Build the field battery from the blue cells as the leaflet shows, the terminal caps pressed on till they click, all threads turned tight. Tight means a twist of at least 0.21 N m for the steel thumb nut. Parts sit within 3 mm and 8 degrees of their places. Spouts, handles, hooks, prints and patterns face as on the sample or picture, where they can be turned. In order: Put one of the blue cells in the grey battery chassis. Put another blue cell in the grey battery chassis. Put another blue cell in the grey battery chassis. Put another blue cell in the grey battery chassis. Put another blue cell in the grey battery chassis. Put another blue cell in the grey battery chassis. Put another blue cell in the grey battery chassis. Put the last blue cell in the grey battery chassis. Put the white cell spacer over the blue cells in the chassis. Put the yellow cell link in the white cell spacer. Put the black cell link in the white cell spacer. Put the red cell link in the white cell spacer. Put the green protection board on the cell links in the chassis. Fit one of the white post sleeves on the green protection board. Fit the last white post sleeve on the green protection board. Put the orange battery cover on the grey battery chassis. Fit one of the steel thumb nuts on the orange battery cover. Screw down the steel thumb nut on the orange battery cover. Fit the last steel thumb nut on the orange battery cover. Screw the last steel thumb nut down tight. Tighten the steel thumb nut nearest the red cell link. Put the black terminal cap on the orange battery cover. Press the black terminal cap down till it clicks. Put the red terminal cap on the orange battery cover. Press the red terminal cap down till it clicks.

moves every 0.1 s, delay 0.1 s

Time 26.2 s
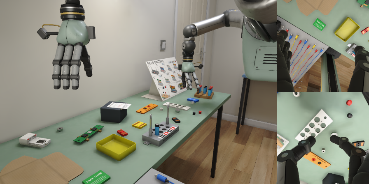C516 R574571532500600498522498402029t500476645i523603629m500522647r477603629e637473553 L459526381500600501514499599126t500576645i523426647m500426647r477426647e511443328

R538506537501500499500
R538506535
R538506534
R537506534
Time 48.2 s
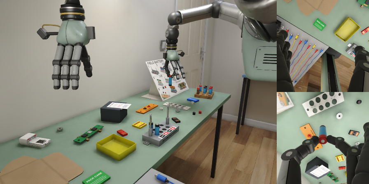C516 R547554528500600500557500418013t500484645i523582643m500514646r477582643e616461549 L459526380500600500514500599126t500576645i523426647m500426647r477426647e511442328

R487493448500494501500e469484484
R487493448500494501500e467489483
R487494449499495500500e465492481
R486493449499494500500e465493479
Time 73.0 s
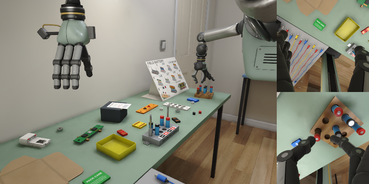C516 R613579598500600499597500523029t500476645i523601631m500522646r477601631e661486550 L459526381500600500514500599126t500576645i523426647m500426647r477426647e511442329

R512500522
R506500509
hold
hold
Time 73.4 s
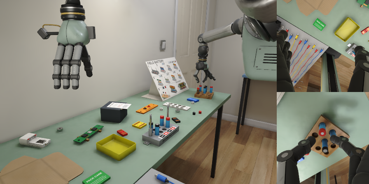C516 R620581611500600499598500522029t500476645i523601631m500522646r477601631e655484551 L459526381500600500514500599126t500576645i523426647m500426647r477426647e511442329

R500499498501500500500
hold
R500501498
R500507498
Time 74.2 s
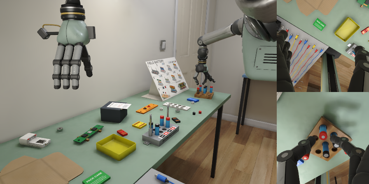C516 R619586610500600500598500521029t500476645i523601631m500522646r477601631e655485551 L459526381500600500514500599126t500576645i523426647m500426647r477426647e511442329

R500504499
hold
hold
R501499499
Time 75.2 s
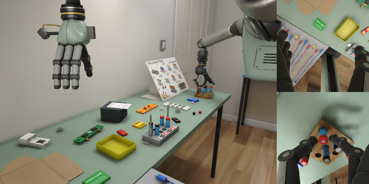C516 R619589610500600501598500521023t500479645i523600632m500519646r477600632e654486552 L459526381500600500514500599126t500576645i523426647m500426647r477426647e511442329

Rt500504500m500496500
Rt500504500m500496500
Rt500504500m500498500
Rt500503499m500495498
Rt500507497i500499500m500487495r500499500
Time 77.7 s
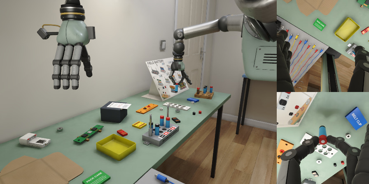C516 R563574565500600500600500502013t500484644i523587641m500514646r477587641e634480554 L459526381500600500514500599126t500576645i523426647m500426647r477426647e511442329

R465496462500504501500e464488495
R467496460500504501500e463490493
R470496457500504500500
R473497455500504500500
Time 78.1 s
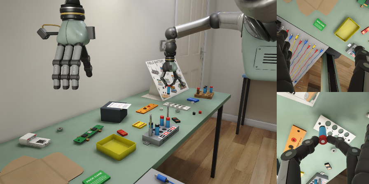C516 R548573548500600501600500496013t500484644i523587641m500514646r477587641e618476552 L459526380500600500514500599126t500576645i523426647m500426647r477426647e511442329

R476496454500504501500e466492489
R479496453500503501500e467488487
R482496452499503500500e467494486
R485497450499504500500e469498486
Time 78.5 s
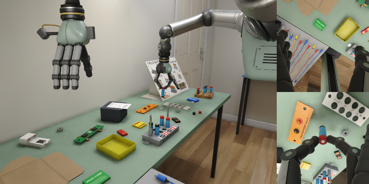C516 R537572528500600501600500491013t500484644i523587641m500514646r477587641e604473548 L459526380500600500514500599126t500576645i523426647m500426647r477426647e511442328

R487497450500504501500
R489497449500504501500e469493482
R491496449500504500500e468490479
R491496449500504500500e468494477
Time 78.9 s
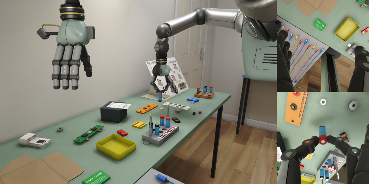C516 R531571505500600501599500484013t500484644i523587641m500514646r477587641e590471541 L459526380500600500514500599126t500576645i523426647m500426647r477426647e511442328

R491497449499504500500
R491497448499504501500
R492497448500503501500e469497471
R492497450500503500500e469489465
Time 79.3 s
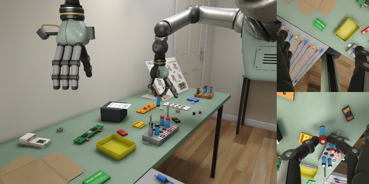C516 R527570485500600500598500479013t500484644i523587641m500514646r477587641e577469531 L459526380500600501514499599126t500576645i523426647m500426647r477426647e511442328

R491497449499504500500e470493462
R491499449499504500500
R491504451499504501500
R493514456500503501500
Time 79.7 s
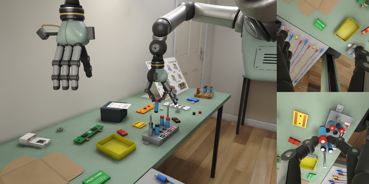C516 R521570460500600500596500473013t500484644i523587641m500514646r477587641e563467515 L459526380500600501514499599126t500576645i523426647m500426647r477426647e511442328

R495521464500502500500
R497524479
R499520492
R501510498
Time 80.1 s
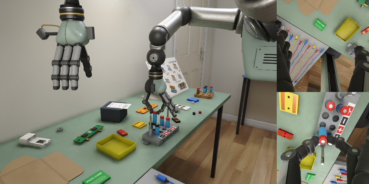C516 R519579447500600501595500470013t500484644i523587641m500514646r477587641e555474503 L458526380500600501514499599126t500576645i523426647m500426647r477426647e511442329

hold
hold
hold
R501499501
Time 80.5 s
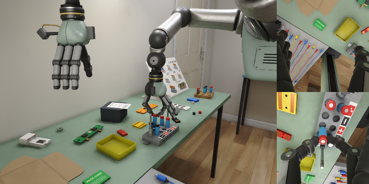C516 R519581446500600500595500470013t500484644i523587641m500514646r477587641e554476502 L459526380500600501514499599126t500576645i523426647m500426647r477426647e511442329

R501502502
R501504503499500499500
R501504503
R502504502500500499500
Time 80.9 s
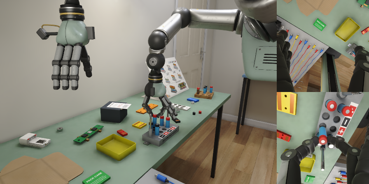C516 R519582447501600499595499470013t500484644i523587641m500514646r477587641e554477502 L459526380500600501514499599126t500576645i523426647m500426647r477426647e511442329

R502504501500500498500
R501504500
R501504500
R502504500
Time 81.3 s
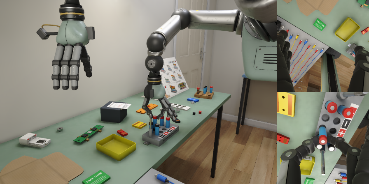C516 R519584447503600499595497470013t500484644i523587641m500514646r477587641e554479502 L459526380500600501514499599126t500576645i523426647m500426647r477426647e511442329

R501504501
R501504501
R501504500
R502504500
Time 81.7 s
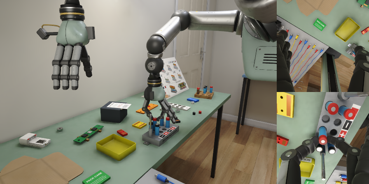C516 R519586447503600499595497470013t500484644i523587641m500514646r477587641e554480502 L459526380500600501514499599126t500576645i523426647m500426647r477426647e511442329

R502504500
R501504500
R501504500
R502503501
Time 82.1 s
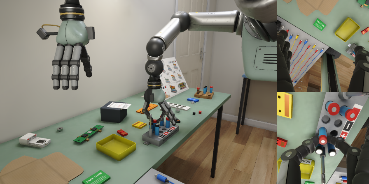C516 R519589447503600499595497470013t500484644i523587641m500514646r477587641e553482501 L459526380500600501514499599126t500576645i523426647m500426647r477426647e511442329

R502502501
hold
R501499501
hold
hold
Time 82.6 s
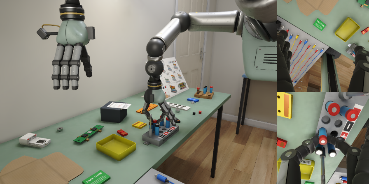C516 R519589447503600499595497470013t500484644i523587641m500514646r477587641e553482501 L459526380500600501514499599126t500576645i523426647m500426647r477426647e511442329

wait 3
Rt500507498m500488496
Rt500501500m500498500
Rt500499500m500501500
R502500500
Rt500499499m500500499
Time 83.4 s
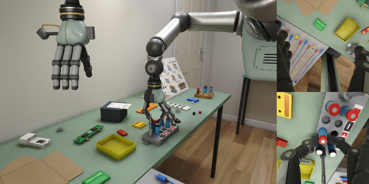C516 R519589447503600499595497470016t500483645i523587641m500516647r477587641e553482501 L459526380500600501514499599126t500576645i523426647m500426647r477426647e511442329

Rt500499500m500501500
Rt500496500m500504500
Rt500493500i500507495m500506500r500507495
Ri500511492r500511492
Rt500496500i500511491r500511491
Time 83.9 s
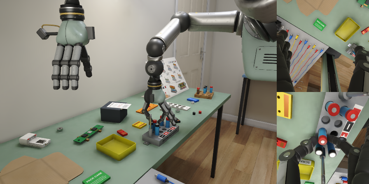C516 R519589447503600499595497470022t500480644i523588640m500519646r477588640e553482501 L459526380500600501514499599126t500576645i523426647m500426647r477426647e511442329

R501495500
R501486501i500504496r500504496
R503476503i500503498r500503498
R506465508499502500500
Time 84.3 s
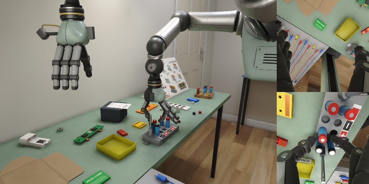C516 R519586447503600499595497470029t500476644i523596635m500522646r477596635e554480502 L459526380500600501514499599126t500576645i523426647m500426647r477426647e511442329

R510461518500504500500i500504497r500504497
R516467530500506500500i500505496r500505496e520473529
R521478540500507500500e525472532
R524488546500508500500e529482536
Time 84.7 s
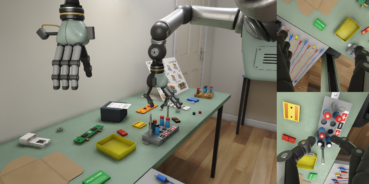C516 R523572455502600499594497465029t500476644i523600632m500522646r477600632e560470511 L459526380500600501514499599126t500576645i523426647m500426647r477426647e511442329

R526497548500508500500e531494537
R525502548500508500500
R525503548500508500500
R525504548500508500500
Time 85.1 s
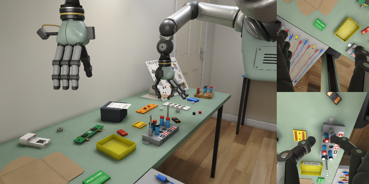C516 R533569475502600498589498454029t500476644i523602629m500522646r477602629e575465528 L459526380500600501514499599126t500576645i523426647m500426647r477426647e511442329

R526503548500508500500
R526503548501508500500e540500526
R526503547501508500500
R525503547500508500500
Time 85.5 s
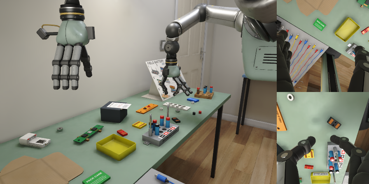C516 R544571496501600498582498443029t500476644i523602629m500522646r477602629e593467542 L459526380500600501514499599126t500576645i523426647m500426647r477426647e511442328

R526503547500508500500
R528503547501508500500
R530503545501508500500
R531504544500508500500
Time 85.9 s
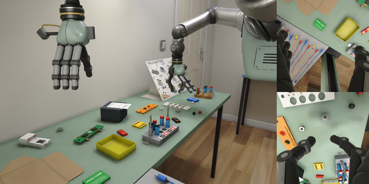C516 R556573517501600498575498434029t500476644i523602629m500522646r477602629e614470550 L459526380500600501514499599126t500576645i523426647m500426647r477426647e511442328

R531503544500508500500
R533503543501508500500
R534503541501508500500
R535503539501508499500
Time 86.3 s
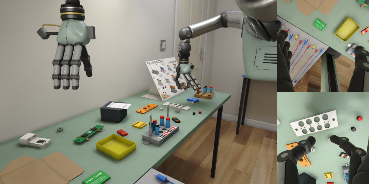C516 R569574536500600498566499425029t500476644i523602629m500522646r477602629e635475553 L459526380500600501514499599126t500576645i523426647m500426647r477426647e511442328

R537503538501508499500
R538503538501508500500
R539503537500509500500
R539503535500509500500
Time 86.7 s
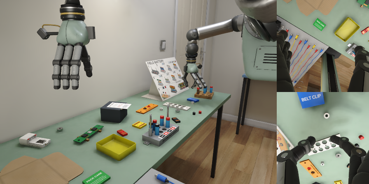C516 R585576554500600499556499417029t500476644i523602629m500522646r477602629e654482551 L459526381500600501514499599126t500576645i523426647m500426647r477426647e511442329

R539503535501508500500
R540503535501508500500
R541503535501508500500
R539503535501508500500
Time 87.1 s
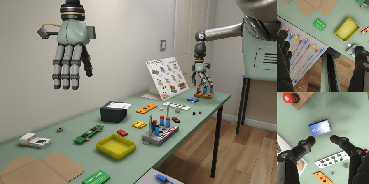C516 R603578570500600499545499411029t500476644i523602629m500522646r477602629e669488547 L459526381500600501514499599126t500576645i523426647m500426647r477426647e511442329

R540503535501508500500
R539502534501508500500
R539503534500508499500
R538503534500508499500
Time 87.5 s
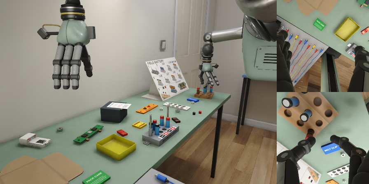C516 R620579586499600499534500406029t500476644i523602629m500522646r477602629e676491543 L459526381500600500514500599126t500576645i523426647m500426647r477426647e511442329

R535502531501507500500
R528501524501506500500
R518500516501504500500
R508499507
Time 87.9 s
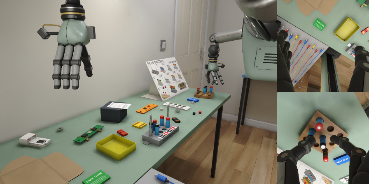C516 R635581599499600499524499403029t500476644i523602629m500522646r477602629e676490543 L459526381500600500514500599126t500576645i523426647m500426647r477426647e511442329

R502499500
hold
hold
hold
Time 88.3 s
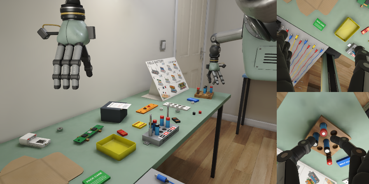C516 R637581601499600499522500403029t500476644i523602629m500522646r477602629e676490543 L459526381500600500514500599126t500576645i523426647m500426647r477426647e511442329

hold
R500498498
R500498497
hold
hold
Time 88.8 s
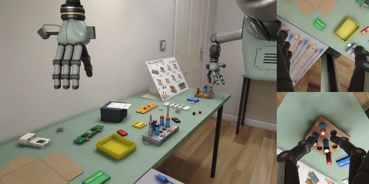C516 R637581601499600500522500403029t500476644i523602629m500522646r477602629e676490543 L459526381500600500514500599126t500576645i523426647m500426647r477426647e511442329

R500505499
R500512499501501499500
R500514499
R500512499
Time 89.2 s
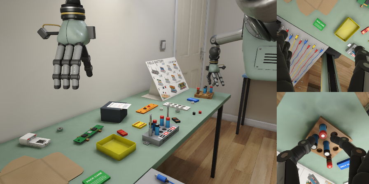C516 R637585601500600500521500402029t500476644i523602629m500522646r477602629e675490543 L459526381500600500514500599126t500576645i523426647m500426647r477426647e511442329

R501509499
R501506499
hold
hold
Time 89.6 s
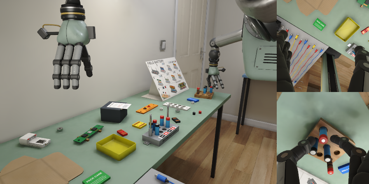C516 R637589601500600500521500402029t500476644i523602629m500522646r477602629e674490544 L459526381500600500514500599126t500576645i523426647m500426647r477426647e511442329

hold
Rt500502500m500497500
Rt500504500m500496500
Rm500496500
Rm500496500
Rt500503500m500496500
